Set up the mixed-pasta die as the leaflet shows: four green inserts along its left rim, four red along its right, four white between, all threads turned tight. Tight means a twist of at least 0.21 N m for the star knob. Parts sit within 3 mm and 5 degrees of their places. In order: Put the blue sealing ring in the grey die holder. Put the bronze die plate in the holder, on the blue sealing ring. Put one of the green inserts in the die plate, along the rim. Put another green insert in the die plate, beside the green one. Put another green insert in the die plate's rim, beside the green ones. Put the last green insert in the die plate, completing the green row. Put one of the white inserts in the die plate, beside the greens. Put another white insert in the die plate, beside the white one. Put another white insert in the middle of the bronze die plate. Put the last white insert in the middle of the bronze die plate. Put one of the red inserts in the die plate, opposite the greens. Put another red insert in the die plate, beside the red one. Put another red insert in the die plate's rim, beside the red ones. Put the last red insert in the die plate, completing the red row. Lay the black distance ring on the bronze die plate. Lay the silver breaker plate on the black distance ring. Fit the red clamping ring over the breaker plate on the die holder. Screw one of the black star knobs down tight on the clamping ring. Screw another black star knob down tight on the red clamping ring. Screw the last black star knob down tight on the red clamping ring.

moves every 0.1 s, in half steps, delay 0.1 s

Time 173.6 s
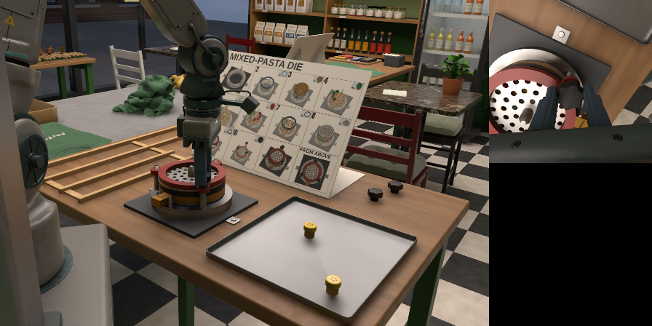C520 R480586450500600500465500406029e431462418

R500498500502618499500
R500498500502618499500
R500498500502618499500
R500498500502620499500
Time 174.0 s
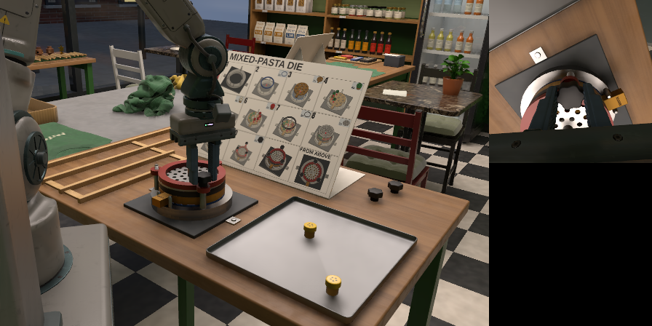C520 R480586450500600500405500469029e425465424

R500498500500610500500
R500498500500594500500
R501496502500566500500
R501496502500530500500
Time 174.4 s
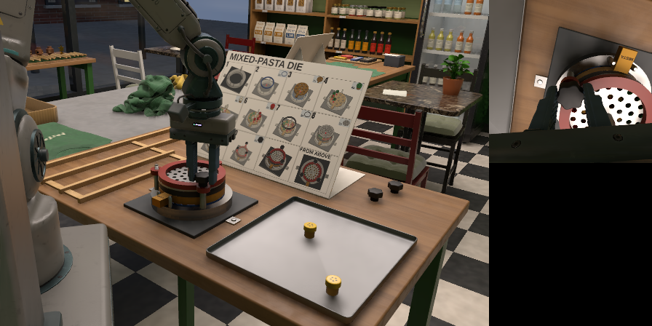C520 R480586450500600500410500543029e419468430

hold
hold
R501496502500500500511
hold
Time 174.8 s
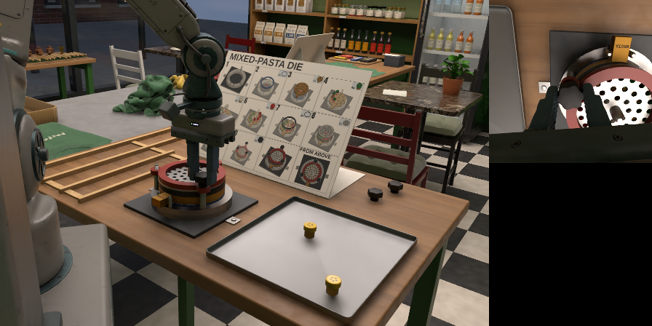C520 R480586450499600500414500550033e419468430

R499500498499490498500
R499502498499448498500
R499502498500406500500
R502500499500386500500
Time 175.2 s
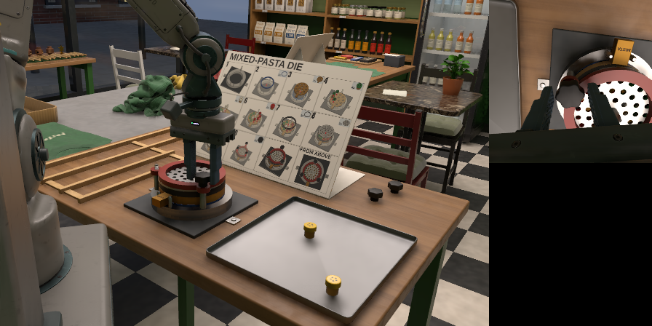C520 R480586450500600500404500526040e422466427

R502500499498382501500
R500500500498380501500
R500500500500380500500
R499500498500382500500
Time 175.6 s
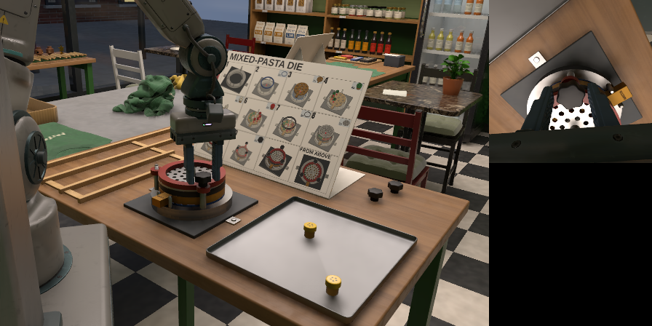C520 R481586450500600500419500441040e429463420

R497500500500382500500
R498500501500382500500
R500500500500382500500
R500500500500382500500
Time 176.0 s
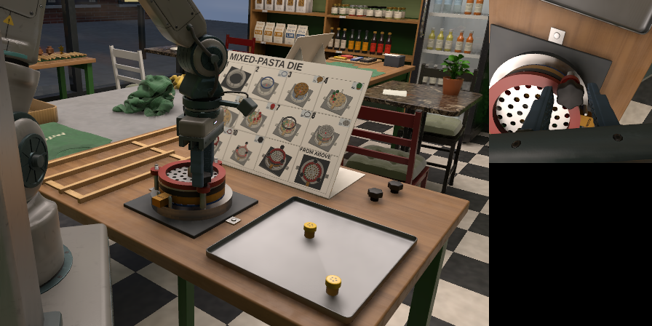C520 R480586450500600500495500400040e434462415

R500500500500380500500
R500500500499380498500
R500500500499382498500
R500500500498382501500
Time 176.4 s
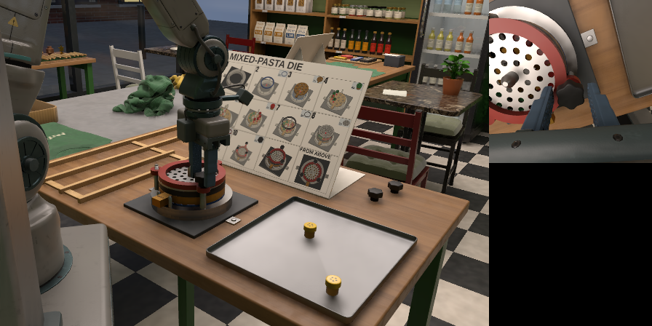C520 R480586450500600500575500434040e437461412

R500498500498382501500
R500500500500382500500
R500500500500380500500
R500500500500380500500
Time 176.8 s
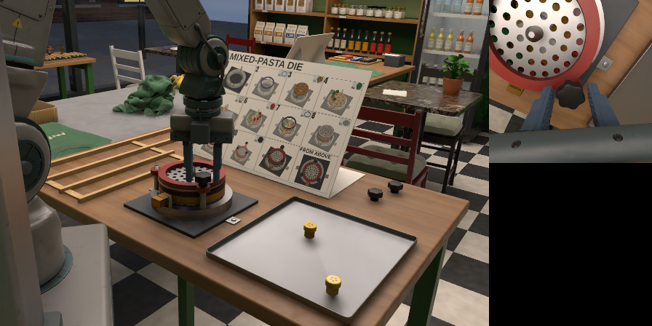C520 R480586450500600500599500517040e441461409

R500500500500382500500
R499500498500382500500
R500500500500384500500
R500500500500398500500
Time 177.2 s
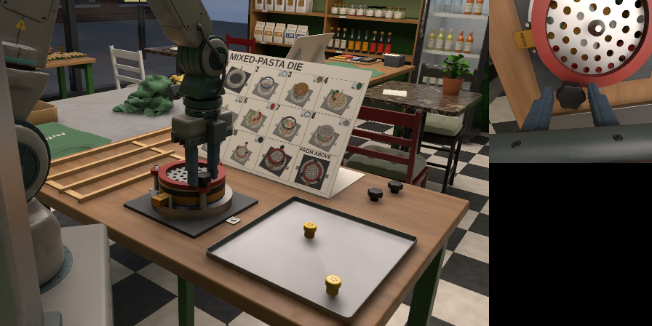C520 R480586450500600500548500588040e444460407

R500500500500418500460
R498500501501452502500
hold
R500500500500498500500
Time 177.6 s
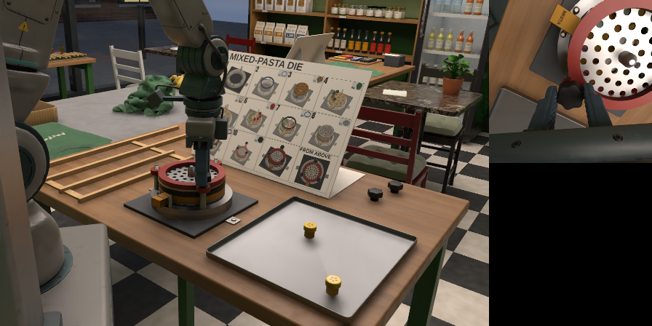C520 R481586450500600500500500600030e445461405

R500500500502508499500
R500500500500548500500
R500500500500592500500
R500500500500614500500
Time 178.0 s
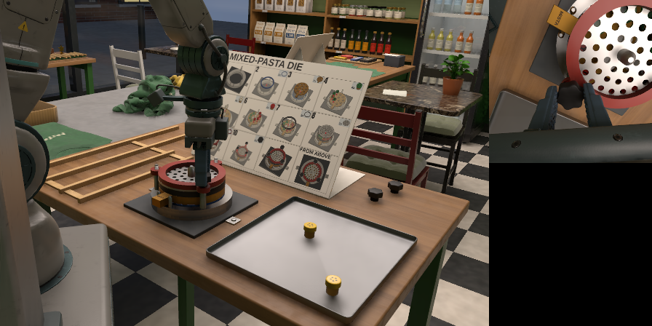C520 R481586450500600500524500597029e444460406

R499500498500618500500
R499500498500616500500
R499500498500616500500
R499500498500616500500
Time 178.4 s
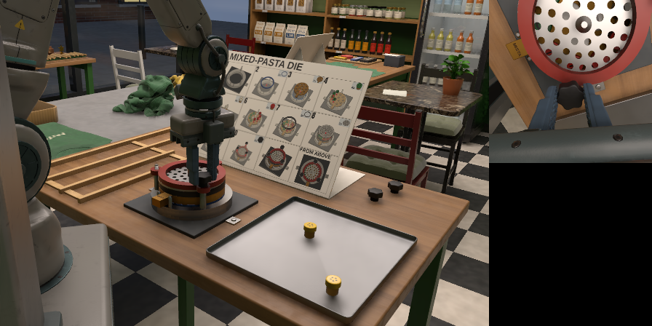C520 R481586450500600500590500543029e441461409

R499500498500616500500
R499500498500618500500
R499500498500618500500
R499500498501616502500
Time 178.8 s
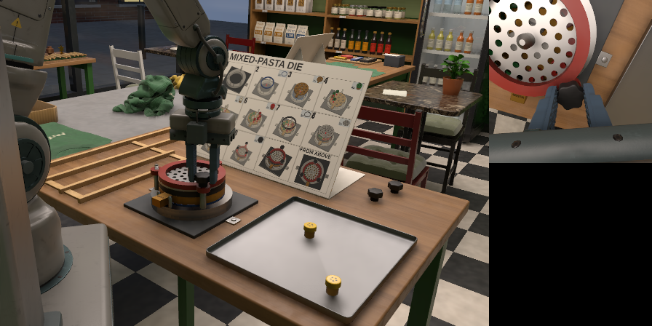C520 R481586450501600500591500458029e438461412

R499500498501616502500
R499500498501616502500
R499500498501618502500
R500500500500618500500
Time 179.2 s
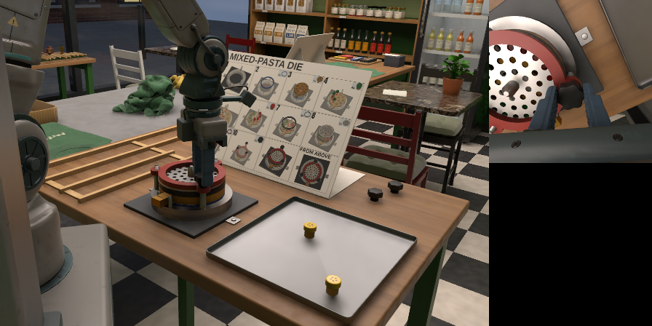C520 R481586450500600500526500403029e434462415

R500498500500616500500
R500498500502616499500
R500498500502616499500
R500498500502616499500
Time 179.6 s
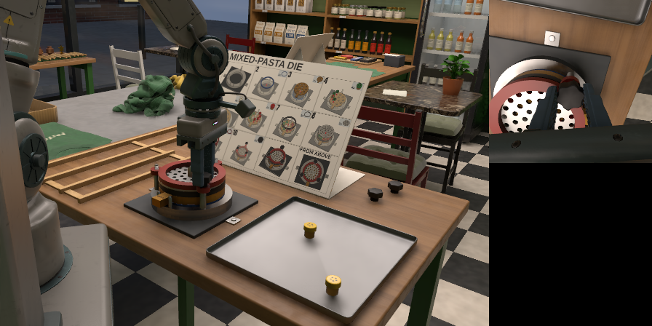C520 R480586450500600500442500419029e430463420

R500498500502616499500e466512528
R500498500502616499500
R500498500502616499500
R500498500502618499500
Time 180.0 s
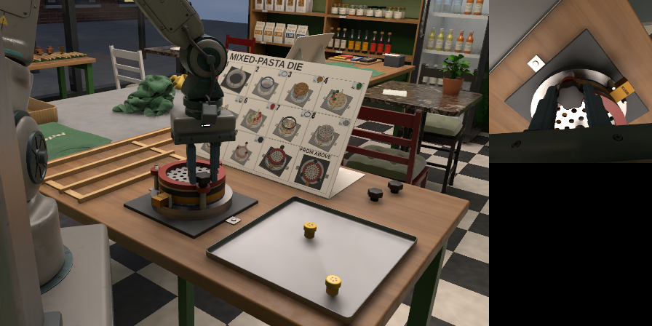C520 R480586450499600500400499493029e423466426

R501498502500616500500
R501496502500610500500
R501496502502596499500
R501496502502558499500
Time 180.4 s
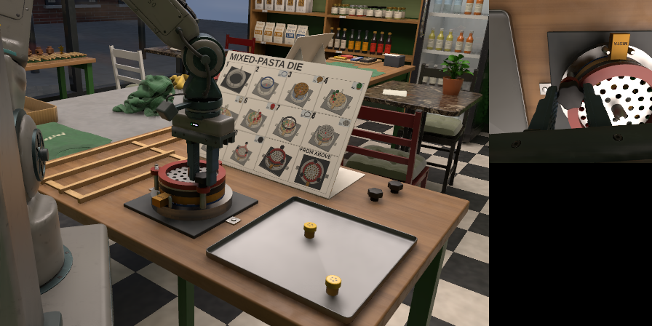C520 R480586450499600500428500570029e415471434

R501496502499520498500
R501496502500504500500
hold
R501496502500504500500
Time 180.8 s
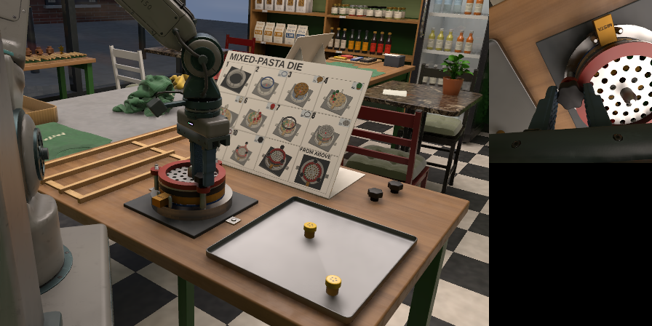C520 R480586450500600500441500581029e414472436

R501496502500522500500
R501496502500542500500
R501496502500552500500e470530533
R501496502502552499500e460544545
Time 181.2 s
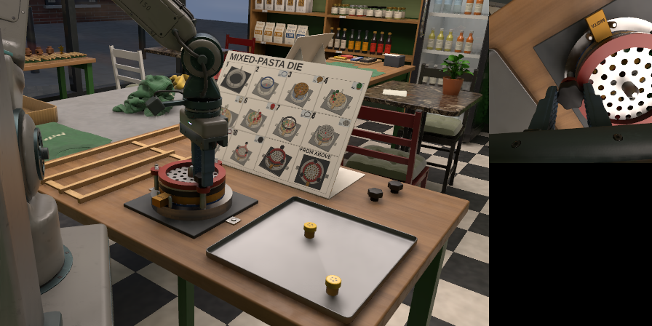C520 R480586450499600500460500592029e410476440

R501496502502532499500
hold
R503496500500502500500
hold
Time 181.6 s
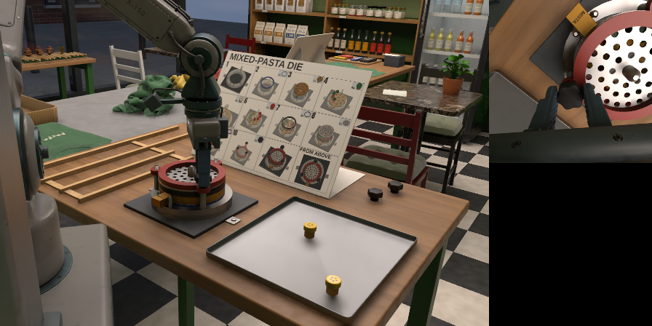C520 R480586450500600500479500598029e407480444

hold
R501496502500500500511
hold
R499500498500492500500
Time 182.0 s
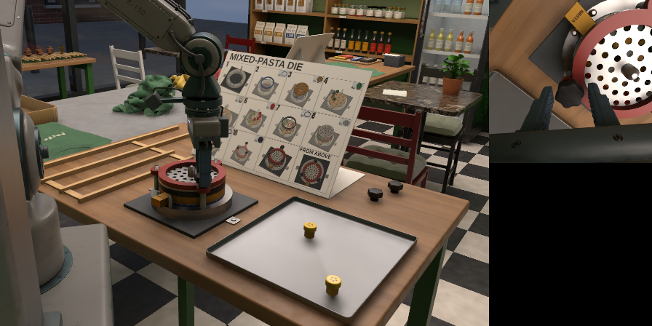C520 R480586450500600500479500598040e407480444

R500502497500450500500
R500504497499406498500
R502502499497386500500
R498500501498384501500
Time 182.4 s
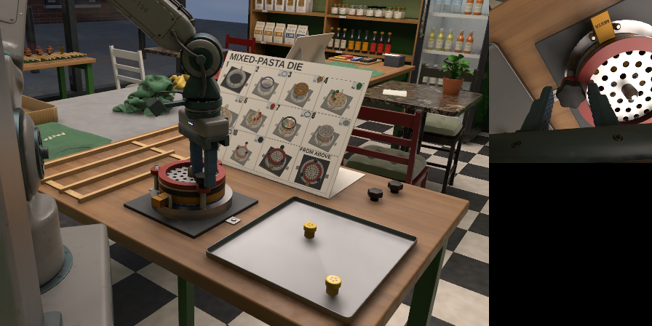C520 R480586450500600500429500570040e412474437

R498500501500384500500
R499500498500384500500
R499500498499384498500
R500500500500384500500
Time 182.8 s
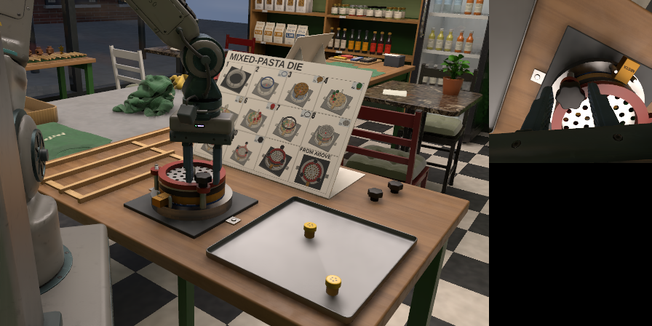C520 R480586450500600500401500490040e421467428

R500500500498382501500
R502498499498382501500
R500500500500384500500
R500500500500384500500
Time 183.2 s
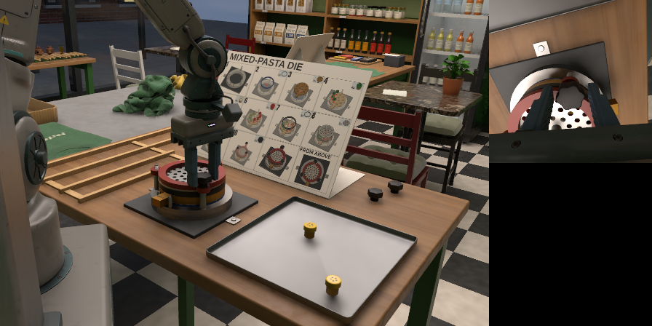C520 R480586450500600500445500417040e428464421

R500500500500384500500
R500500500500384500500
R499500498500384500500
R499500498499382498500
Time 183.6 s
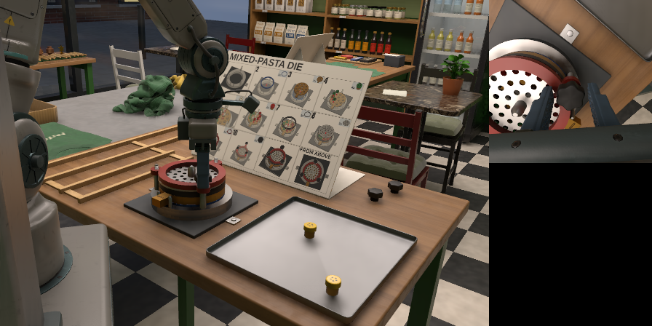C520 R480586450500600500529500404040e433462416

R498500501499382498500
R500500503498386501500
R500500500498404501500
R502500499500424500500
